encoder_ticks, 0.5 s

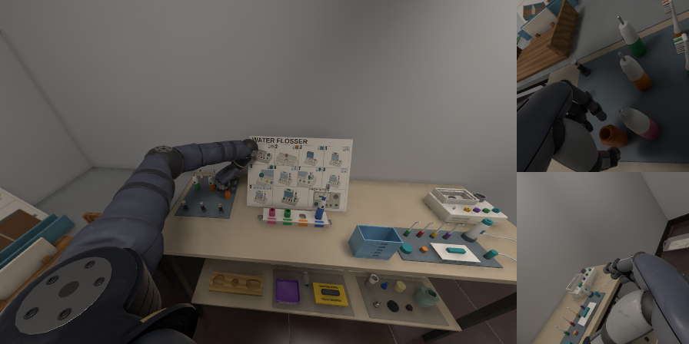R joints -36 31 77 129 99 -56 54, 339 -470 290, 71 67 -21, 69 -72 3, 96, tips 15 -12 123, 21 106 124, 4 106 125, -13 107 122, -28 104 102. L joints 85 52 -99 64 78 -111 156, 509 503 53, -1 1 -100, 82 -57 -1, 24, tips 15 -19 124, 15 -73 126, 7 -43 74, -10 -40 66, -21 -39 60. Torso joints 640. Base. Head 36 36. Camera 122 51 568, 66 47 -59, 58 -81 0
1634,2406,2925,3520,3172,1405,2659,96,15,-12,123,21,106,124,4,106,125,-13,107,122,-28,104,102,3013,2640,921,2779,2938,781,3825,24,15,-19,124,15,-73,126,7,-43,74,-10,-40,66,-21,-39,60,640,0,0,2048,2453,2457

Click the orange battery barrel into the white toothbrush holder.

1634,2406,2924,3520,3172,1405,2659,96,15,-12,123,21,106,124,4,106,125,-13,107,122,-28,104,102,3007,2640,921,2778,2937,786,3827,19,15,-23,125,14,-69,126,7,-43,74,-10,-40,66,-21,-39,60,640,0,0,2048,2452,2457
